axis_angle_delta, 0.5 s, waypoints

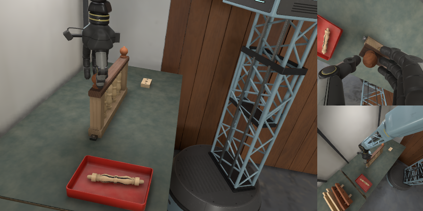R 736 186 235, 1 0 -100, 12 -99 1, 47, tips 0 -36 176, 30 33 178, 0 34 178, -30 34 178. Camera 772 954 571, -28 -83 -49, -96 25 13

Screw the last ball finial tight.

position: 0.1 0.0 0.0; rotation: -0.01 0.01 1.00 56.3; gripper: 4.7; thumb: 0.0 0.0 0.0; index: 0.0 0.0 -0.1; middle: 0.0 0.0 0.0; ring: 0.0 0.0 0.0
